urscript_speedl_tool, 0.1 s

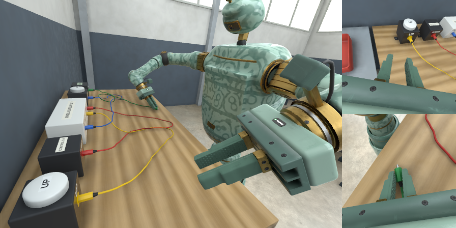R -66 346 878, 62 73 -29, -41 -1 -91, 14. L 64 153 169, -82 58 1, 1 -1 100, 26. Base. Camera 369, 4 40 92, 100 -10 0

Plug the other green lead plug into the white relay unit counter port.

speedl(in_tool([0.074, 0.041, -0.081, -0.37, 0.00, 0.40]), a=5) # right
rq_move(254) # right
speedl(in_tool([0.000, 0.000, 0.000, 0.00, 0.00, 0.00]), a=5) # left
rq_move(194) # left
set_base([0.000, 0.000, 0.00])
